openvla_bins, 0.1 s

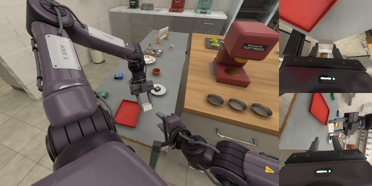R 87 116 511, -32 -20 93, -18 -95 -27, 45. L 34 66 597, 24 96 12, 92 -27 28, 44. Camera 556, 0 -73 -68

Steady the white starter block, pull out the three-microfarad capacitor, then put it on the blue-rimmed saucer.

130 129 125 128 128 128 104 115 117 142 138 120 128 64
